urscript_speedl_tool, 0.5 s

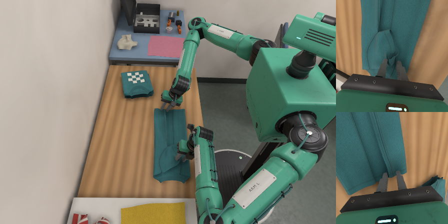R 32 968 848, -36 93 0, -93 -36 -1, 24. L 111 964 531, -36 93 0, 93 36 0, 27. Base. Camera 999, 4 76 65, 100 -5 0

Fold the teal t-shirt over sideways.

speedl(in_tool([0.000, -0.050, -0.028, 0.33, 0.00, 0.00]), a=5) # right
rq_move(199) # right
speedl(in_tool([0.000, 0.052, -0.027, -0.33, 0.00, 0.00]), a=5) # left
rq_move(192) # left
set_base([0.000, 0.000, 0.000])
